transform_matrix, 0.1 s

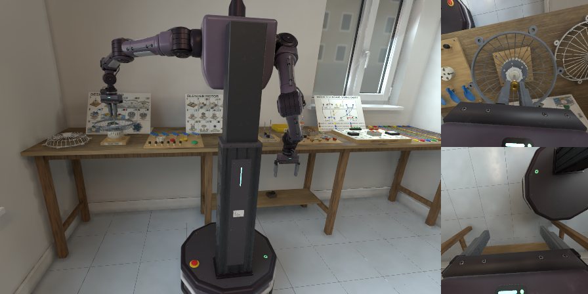R 118 -336 642, 0 0 -100, 0 100 0, 110. L 444 640 915, 0 0 -100, 26 97 0, 17. Base. Camera -989 222 1184, 94 -15 -31, -15 -99 3
right matrix: -1.000 0.000 -0.002 0.118 0.000 1.000 -0.001 -0.336 0.002 -0.001 -1.000 0.642; gripper: 0.110
left matrix: -0.966 0.259 0.002 0.444 0.259 0.966 0.003 0.640 -0.001 0.004 -1.000 0.915; gripper: 0.017
base: 0.000 0.000 0.000

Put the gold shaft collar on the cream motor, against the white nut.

right matrix: -1.000 0.000 -0.002 0.118 0.000 1.000 0.001 -0.336 0.002 0.001 -1.000 0.642
left matrix: -0.966 0.259 0.001 0.443 0.259 0.966 0.004 0.640 -0.001 0.004 -1.000 0.913; gripper: 0.000
